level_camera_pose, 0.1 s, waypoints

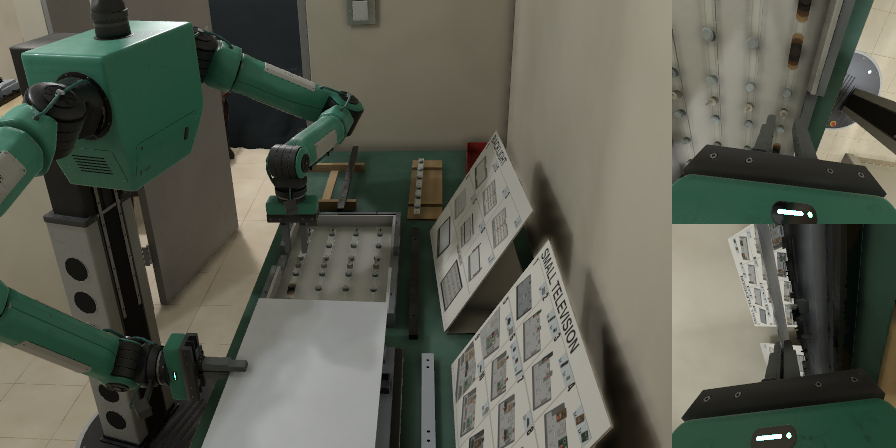R -204 741 927, 99 1 -10, -1 100 1, 2. L -132 756 1372, 0 100 -1, -99 0 11, 26. Base. Camera 814, -3 46 89, 100 5 0
R449685482599501490499600501002 L467689593500600499401500511026 B500500500

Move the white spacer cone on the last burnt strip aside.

R449685482600500490500600501000 L467690593501600499401501512026
